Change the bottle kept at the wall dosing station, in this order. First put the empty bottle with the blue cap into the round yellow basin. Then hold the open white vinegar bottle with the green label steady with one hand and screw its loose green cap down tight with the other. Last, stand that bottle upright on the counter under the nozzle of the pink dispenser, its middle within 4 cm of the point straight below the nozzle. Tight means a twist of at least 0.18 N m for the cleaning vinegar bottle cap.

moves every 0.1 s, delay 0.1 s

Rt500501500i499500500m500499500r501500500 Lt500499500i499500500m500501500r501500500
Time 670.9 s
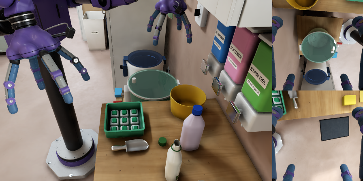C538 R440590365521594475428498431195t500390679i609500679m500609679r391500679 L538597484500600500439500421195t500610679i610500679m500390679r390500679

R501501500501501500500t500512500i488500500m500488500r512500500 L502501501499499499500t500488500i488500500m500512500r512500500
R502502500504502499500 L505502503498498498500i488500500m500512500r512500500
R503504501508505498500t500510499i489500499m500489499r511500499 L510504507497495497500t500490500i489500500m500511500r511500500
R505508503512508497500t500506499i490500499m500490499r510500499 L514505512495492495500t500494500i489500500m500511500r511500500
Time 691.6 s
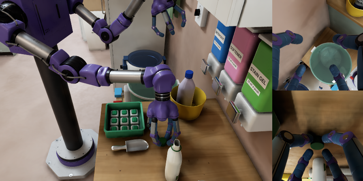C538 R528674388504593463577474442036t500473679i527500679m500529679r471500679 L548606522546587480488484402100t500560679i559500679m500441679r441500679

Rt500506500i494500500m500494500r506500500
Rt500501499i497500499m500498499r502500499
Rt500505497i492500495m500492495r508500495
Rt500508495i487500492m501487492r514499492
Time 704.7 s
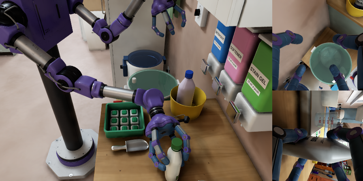C538 R532658352525526407436432464078t500453679i542500679m500551679r451500678 L548606522546587480488484402100t500560679i559500679m500441679r441500679

Rt500509497i490500496m500488497r511500497
Rt500520493i476500489m500473491r526500491
Rt500528487i465500480m500461482r538499482
Rt500525488i467502482m501462482r535497484
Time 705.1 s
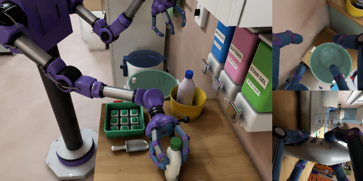C538 R533658352525526407436432464069t500459678i535497676m499547678r456504677 L548606522546587480488484402100t500560679i559500679m500441679r441500679

Rt500523489i472506485r532493485
Ri476510487r532490485
hold
Ri476511487r532489485 Lt500496500i497500500m500503500r503500500
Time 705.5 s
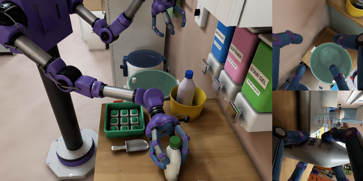C538 R533658352525526407436432464065t500461677i531495674m498546677r458506676 L548606522546587480488484402100t500560679i559500679m500441679r441500679

R499501500i476512487m503463483r532488485 L501499499499498501500t500488500i488500500m500512500r512500500
R499499501i476513488r532487485 L502499499498495501500t500488500
R500496503500499501500 L504498499497489503500t500493500i493500500m500507500r507500500
R500492504500498500500i477515488r532487485 L506498498496484504500t500494498i491500498m500509498r509500498
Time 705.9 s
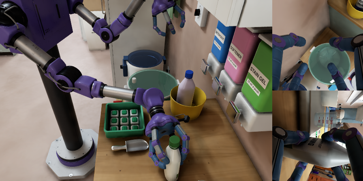C538 R532658353525526407436432464065t500461677i530495675m498545677r457505676 L549606522546587481493482402078t500549679i549500679m500451679r451500679

R500489506500497500500 L508496497494478506500t500498500i498500500m500502500r502500500
R500488508500495500500i478516488m505464483r533486484 L509496496492473506500t500493498i491500497m500509497r509500497
R500486512500493500500 L509495496491470506500t500500501i500500501m500500501r500500501
R499485516501490500500i478517488m506464483r534485484 L508495495491469506500t500495499i491500498m500509498r509500498
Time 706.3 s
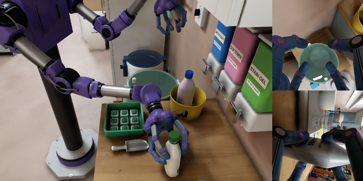C538 R533653356530527408439432460065t500461677i530496675m497545677r457504677 L552604521543589488529474408066t500543678i543500677m500457677r458500677

R498483521501487500500 L508494494491469505500t500502501i503500502m500497502r497500502
R497482524500485500500i478519488m507464483r534484483 L507495494491469505500
R496481528499483500500 L506496493490469504500
R495481530499482500500i479520489 L506496494490468504500
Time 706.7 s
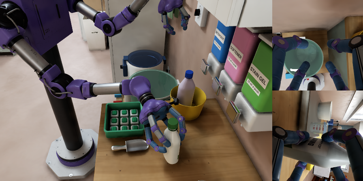C538 R532647366547528416448432448065t500461677i530496675m496545677r457504677 L556602518539592495568467435068t500544678i544500679m500456679r456500679

R495480532500482500500 L505496493490468504500
R496480533500482499500i479521488m508463482r534483483 L505496493491469503500
R496480535499482499500 L504497493491469503500
R496482536499482499500 L503497493491468503500
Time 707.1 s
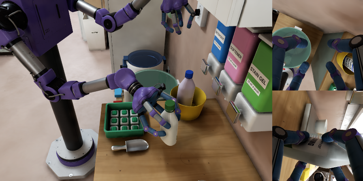C538 R531639380567528431463432437065t500461677i530497675m496545677r456504677 L558601516535594499591465478070t500545679i545500679m500455679r455500679

R498483537500481499500t499522490i479521488m510463482r534482482 L503498493491468502500
R499485538500481499500 L503498492491468502500
R500487538500481500500 L502498492491468502500
R501489539500481500500t499522490r534481482 L501498493492468502500
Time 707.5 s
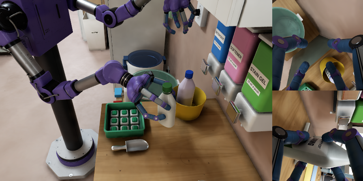C538 R530632397583526451480432430065t500460677i530496675m496545677r456503677 L559600512531595503591470527070t500545679i545500679m500455679r455500679

R501490539500481500500 L501498493492468502500
R501492540500481500500t499522490m511463482r534480482 L500498492492468502500
R502494540501481500500 L500499493492468502500
R503496540501481500500 L499499492492468501500
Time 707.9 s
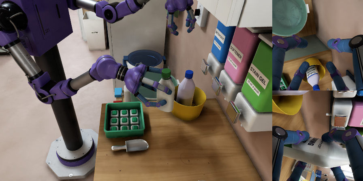C538 R531628414593526474499431427065t500460677i530496675m496545677r456503677 L559600509526597505569478569070t500545679i545500679m500455679r455500679

R503498539500481500500t499523489m512463481r534479481 L498499493493468501500
R503499539500480500500 L497500493493468502500
R503500539501480501500t499523489 L497500493494468502500
R503501538501481501500t499523489 L497500494494467501500
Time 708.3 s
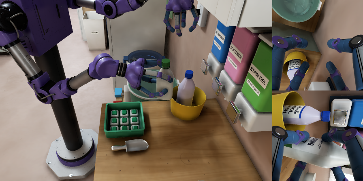C538 R532627432596526500519432430065t500460677i530496675m496545677r456503677 L558600506520598507529488595070t500545679i545500679m500455679r455500679

R504503538500481500500t499523489m513463481 L496499494494467501500
R504505537500481500500t499523489r535479481 L496500494494467502500
R505506536501481500500t499523489 L496500494495468501500
R506507535501480500500t499523489m514463481 L495501494495468501500
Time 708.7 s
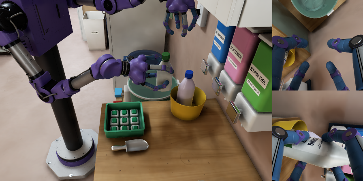C538 R533629449593527525536431437065t500460677i530496675m496545677r456503677 L556600504515599507481495598070t500545679i545500679m500455679r455500679

R507508534501480500500t499523489 L494500494495467501500
R508510534500481501500t499523489 L494500494496467501500
R510511534500481501500t498523489 L494500494496467501500
R511512533501481500500t498523489 L494500494496467501500
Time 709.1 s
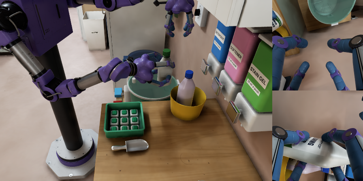C538 R536632464583527549552432449065t500460677i530496675m496545677r456503677 L553600501510599508437500578070t500545679i545500679m500455679r455500679

R513513532501481500500t498523489m515463481 L494501494496467502500
R514513532500482501500t498523489 L493500494496467501500
R516512532499482501500t498523489 L493501494496467501500
R517512532499482501500t498523489 L494501494496467501500
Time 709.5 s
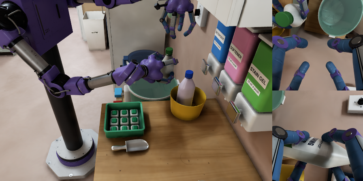C538 R540638479567526569564432464065t500460677i530496675m496545677r456503677 L550600499505600506408503539070t500545679i545500679m500455679r455500679

R515509529499484501500t498523489m515463481 L494501493496468501500
R513506526499487501500t498523489 L494501493497469501500
R510503521498489501500t498523489m516463481 L495504494497473502500
R507502518498491501500t498523489 L496507495497478502500
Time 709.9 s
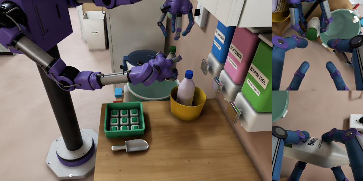C538 R546642491550527582570432480065t500460677i530496675m497545677r456503677 L548601496502600503400502493070t500545679i545500679m500455679r455500679

R505501513499493501500t498523489 L497510496498484501500
R503501509499495501500t498523489 L498510497499490500500
R502499504t498523489 L499508498499495500500
Rt498523489 L499507500
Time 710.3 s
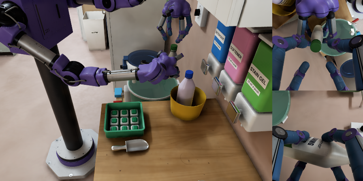C538 R547642496542529586573432488065t500460677i530496675m497545677r457503677 L547605494500600500404500472070t500545679i545500679m500455679r455500679

Rt498523489m517463480
Rt498523489
Rt498523489 L500500500
Rt498523489
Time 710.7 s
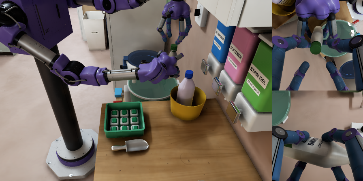C538 R548642496542530586573432488065t500460677i530496675m497545677r457503677 L547606494500600500404500471070t500545679i545500679m500455679r455500679

Rt498523489
Rt498523489
Rt498523489
R501499500t498523489m517463480
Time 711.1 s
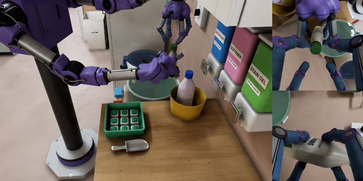C538 R548642496542530586573432488065t500460677i530496675m497545677r457503677 L547606494500600500404500471070t500545679i545500679m500455679r455500679

Rt498523489
Rt498523489
Rt498523489
Rt497523489m518463480
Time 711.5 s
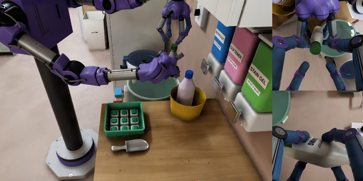C538 R548642496542530586573432488065t500460677i530496675m497545677r457503677 L547606494500600500404500471070t500545679i545500679m500455679r455500679

Rt497523489 L501501500t500496500i495500500m500505500r505500500
Rt497523489 L503504501499500501500
Rt497523489 L504508502499500502500t500496500i495500500m500505500r505500500
Rt497523489 L505515502499500502500t500496500i495500500m500505500r505500500
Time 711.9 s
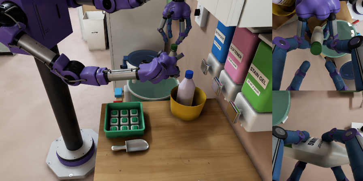C538 R548642496542530586573432488065t500460677i530496675m498545677r457503677 L547607494499600499404499471062t500541679i541500679m500459679r459500679

Rt497523489 L505518502499500502500t500496500i495500500m500505500r505500500
Rt497523489 L503519501t500496500i495500500m500505500r505500500
Rt497523489 L501516500t500496501i494500500m500506500r506500500
Rt497523489 L499512499t500496501i495500500m500506500r506500500
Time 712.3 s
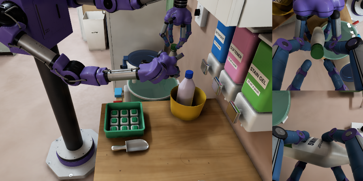C538 R548642496542530586573432488065t500460677i530496675m498545677r457503677 L549614495497600498404496471052t500536679i535500679m500465679r465500679

Rt497523489 L500507499t500495500i494500500m500506500r506500500
Rt497523489m518463479 L500502500t500494500i494500500m500506500r506500500
Rt497523489 Lt500494500i494500500m500506500r506500500
Rt497523489 Lt500494500i494500500m500506500r506500500
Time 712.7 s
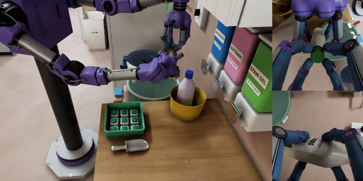C538 R548642496542530586573432488065t500460677i530496675m498545677r457503677 L549617495497600498404496472038t500530679i528500679m500472679r472500679

Rt497523489 Lt500494500i494500500m500506500r506500500
Rt497523489 Lt500494499i494500499m500506499r506500499
Rt497523489 Lt500497498i495500497m500505497r505500497
Rt497523489 Lt500490494i484500491m500516491r516500491
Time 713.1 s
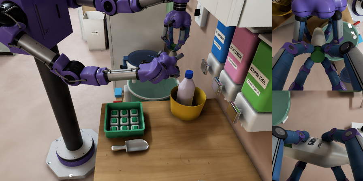C538 R548642496542530586573432488065t500460677i530496675m498545677r457503677 L549617495497600498404496472029t500525680i525500680m500476680r476500680

Rt497523489 Lt500483490i474500484m500526484r526500484
Rt497523489 L500500500t500480489i470500482m500529482r529500482
Rt497523489
Rt497523489 L500500500499504500500
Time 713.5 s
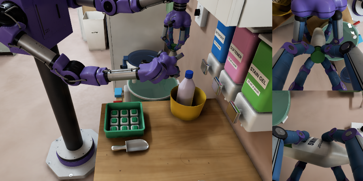C538 R548642496542530586573432488065t500460677i530496675m498545677r457503677 L549617495497600498404496471027t500524678i523500679m500477678r477500678

Rt497523489 L500500500499515500500
Rt497523489 L500500500499527500500
Rt497523489 L500499500499539499500
Rt497523489 L500499500498546499500
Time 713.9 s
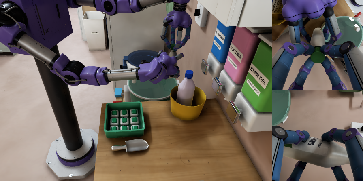C538 R548642496542530586573432488065t500460677i530496675m498545677r457503677 L549617495496600498400496499027t500524678i523499679m500477678r477501678

Rt497523489 L500500500498548499500
Rt497523489 L500500500498548499500
Rt497523489 L500500500498549498500i471502483r528498483
Rt497523489 L500500500498549498500
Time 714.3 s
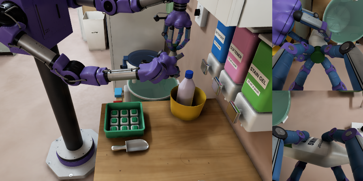C538 R548642496542530586573432488065t500460677i531496675m498545677r457503677 L549617495496600498423499564027t500523678i523499679m500477678r477501678

Rt497523489 L500500500499549499500
Rt497523489 L500499500499549499500
Rt497523489 L500499500498549499500
Rt497523489 L500500500498548499500
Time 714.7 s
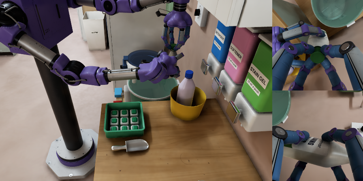C538 R548642496542530586573432488065t500460677i531496675m498545677r457503677 L549617495496600498485501599026t500523678i523499679m500477678r477500678

Rt497523489 L500500500498548499500
Rt497523489 L500500499497549498500
Rt497523489 L500500499497549499500
Rt497523489 L500500500498549499500
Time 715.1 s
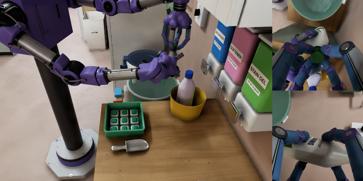C538 R548642496542530586573432488065t500460677i531496675m498545677r457503677 L549617495497600498554504584026t500523678i523499678m500477679r477500678

Rt497523489 L500499500498549499500
Rt497523489r534478482 L500500500498548499500
Rt497523489 L501499500497548499500
Rt497523489 L500499499497549499500
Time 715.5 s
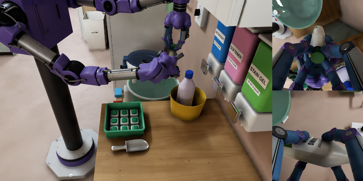C538 R548642496542530586573433488065t500460677i531496675m498545677r457503677 L549618495496600499596504528026t500523678i523499678m500477679r477500679

Rt497523489 L500500500497549499500
Rt497523489 L500500500498549499500i472503483r529498482
Rt498523489 L500500500498548499500
Rt498523489 L500499500498548499500
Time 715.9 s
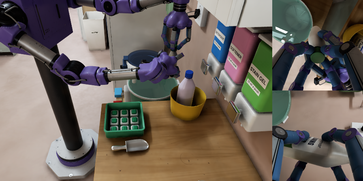C538 R548642496542530586573433488065t500460677i531496675m498545677r457503677 L549618495497600499590503457027t500523678i523499678m500477679r477500679

Rt498523489 L500499500497549499500
Rt498523489 L500500500497549499500
Rt498523489 L500500500498549499500
Rt498523489 L500499500498549499500r529496483
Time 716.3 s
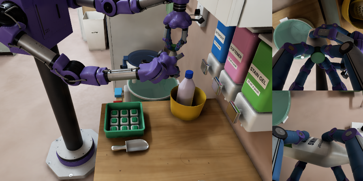C538 R548642496542530586573433488065t500460677i531496675m498545677r457503677 L549618495497600498540499409026t500523678i523498678m498477678r476501679

Rt498523489 L500499500498549500500i473506484m504528483r530494482
Rt498524489m517463480 L500500500498549499500
Rt498524489 L500499500498548499500i476510485m510528483r531491481
Rt498524488 L500500500499542499500i477513486m514528483r532488480
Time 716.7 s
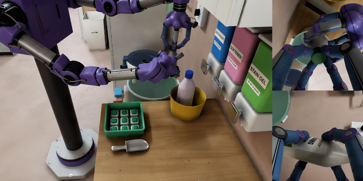C538 R548642496543530585572432487065t500459677i531495676m498545677r457503677 L549618495497600498471497404025t500523678i520492677m490478678r477507679

Rt498524488i477523487 L500499500499534499500i476518485m518527483r529483481
Rt498524488 L500499500499521500500t499482489i477522485m521526484r528479482
Rt498524488 Lt499482489i475527484m522525484r524476484
Rt498524488 Lt499482489i475527484m524524484r523475484
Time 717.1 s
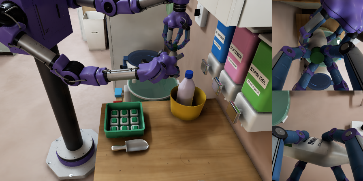C538 R548642496544530585573433486066t500459677i531496676m498545677r457503677 L549618495496600498437496422022t500522678i520487677m488481677r482511677

Rt498524488 Lt499482489m525524484
Rt498524488 Lt499485492i479522488m520521488r519480488
Rt498524488 L500499500500499500500t500494497i492504496m504508496r507496496
Rt498524488 L500499500500495500500t500501500i501500500m500499500r499500500
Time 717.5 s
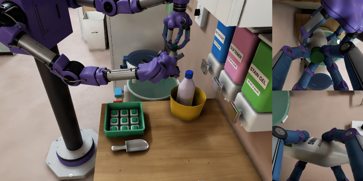C538 R548642496544530585573433486066t500459677i531496676m498545677r457503677 L549618495496600498438496422023t500523678i521487677m488481677r481511677

Rt498524488 L500499500501491500500t500503500i503500500m500497500r497499500
Rt498524488 L500498500501487500500t500505500i505501500m502495500r496499500
Rt498524488 L500495500500488500500t500516500i518505501m505482501r482495500
Rt498524488i477523486 L501491501500493500500t500525500i528510502m509467501r466491500
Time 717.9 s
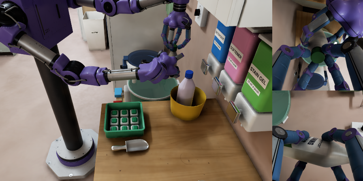C538 R548642496542530586573433487065t500460677i531495676m498545677r457503677 L549617494497600498450497413032t500528678i524487676m488476677r476511677

Rt498524488 L501483501500497500500i524510502m510474502r470490501
Rt498524488 L500476501t500511500i515507501m507485501r484494501
Rt498524488 L500477500i506504501m504497501r497497501
Rt498524488r533478482 L500484500i502502500
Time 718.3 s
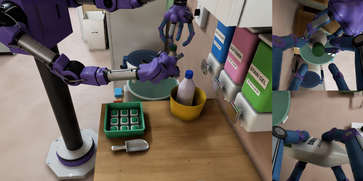C538 R548642496542530586573432488065t500460677i531495676m499545677r457503677 L549610495497600498454496411083t500551678i550498679m498448679r447501678

Rt498524488 L500492500m501500500
Rt498524488
Rt498524488
Rt498524488
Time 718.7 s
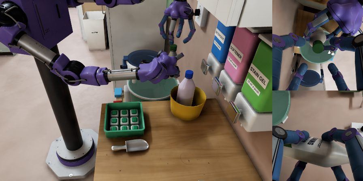C538 R548642496542530586573432488065t500460677i531495676m499545677r457503677 L549607495497600498454496411083t500551678i551499679m500448679r448500679

R499499500t498524488
R496501497500501500500t498524488 L502500501
R492503492500502500500t498524488 L504499502499499498500
R485503483500505500500t498524488 L508498504497497496500
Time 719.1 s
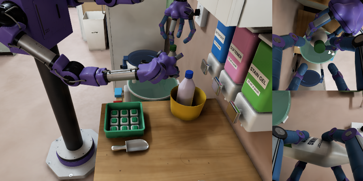C538 R547643496543530585573432487065t500460677i531495676m499545677r457503677 L549607495497600498454496411083t500551678i551499679m500448679r448500679

R479501475500507500500t498524488 L510500507496497494500
R476498468500508500500t498524488 L511499511495496492500
R475493464501509500500t498524488 L510499514494495491500
R478488461501509500500t498524488 L508498518494495490500
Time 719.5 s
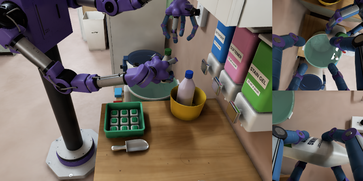C538 R538642484552530580571432480065t500460677i531495676m499545677r457503677 L554606498508599491458495409083t500551678i551499679m500448679r448500679

R482484461500509500500t498524488 L504498520493495488500
R487482460500509500500t498524488 L501498522493495487500
R491481461500509500500t498524488 L498498526494494487500
R494480461500509500500t498524488 L495497528495494487500
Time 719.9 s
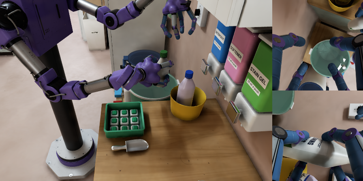C538 R532636467562530572568433470065t500460677i531495676m499545677r457503677 L556604507527595482464492407083t500551678i551499679m500448679r448500679

R498480458500509499500t498524488 L491497531494494486500
R502481454500511499500t498524488 L488496534494494485500
R506483452500512500500t498524488 L486495533495494486500
R509486451500513500500t498524488 L486495529496494488500
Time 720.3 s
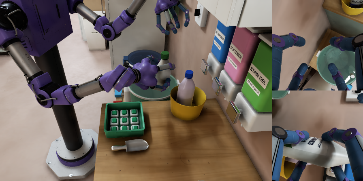C538 R532628448572530562562433460065t500460677i531495676m499545677r457503677 L553602520548584476471490405083t500551678i551499679m500448679r448500679

R514491449500514500500t498524488 L489496522498495491500
R518497449500515499500t498524488 L493498514499497494500
R521503450500515499500t498524488 L497499507
R523511452500515499500t498524488
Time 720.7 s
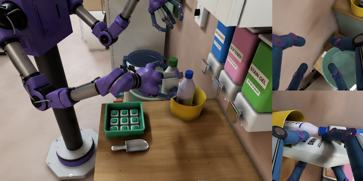C538 R539625426583530547553433449065t500460677i531495676m499545677r457503677 L549600529560577476475490404083t500551678i551499679m500448679r448500679

R526516455500515499500t498524488
R527523459500515500500t498524488 L500500499500500500500
R529529465500515500500t498524488 L500500500
R532533470500514500500t498524488 L500500500
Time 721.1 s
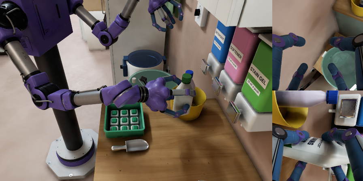C538 R550633407591529530542433439065t500460677i531495675m499545677r457503677 L548600529560577477475490404083t500551678i551499679m500448679r448500679

R534536478500513501500t498524488
R536536486500513501500t498524488
R536532495500512501500t498524488
R537527502500511500500t498524488
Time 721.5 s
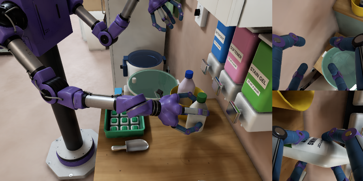C538 R564647398594530514531433432065t500460677i531495675m499545677r457503677 L549600529560577477475490404083t500551678i551499679m500448679r448500679

R536520506499510500500t498524488
R534515507499508501500t498524488
R529509507500507501500t498524488
R523507505500506501500t498524488
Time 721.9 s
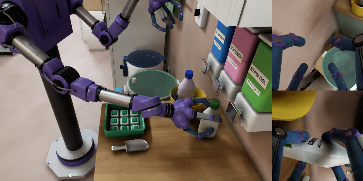C538 R579655399595530502523433429065t500460677i531495675m499545677r457503677 L549600529560577477475490404083t500551678i551499679m500448679r448500679

R517505505499504501500t498524488
R511504503499503501500t498524488
R506504502t498524488
R503503501t498524488
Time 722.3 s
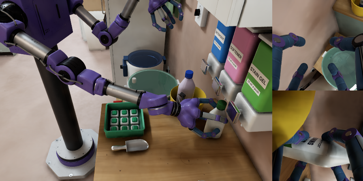C538 R585657400595530497519433428065t500460677i531495675m499545677r457503677 L549600529560577477475490404083t500551678i551499679m500448679r448500679

Rt498524488
Rt498524488
Rt498524488
Rt498524488
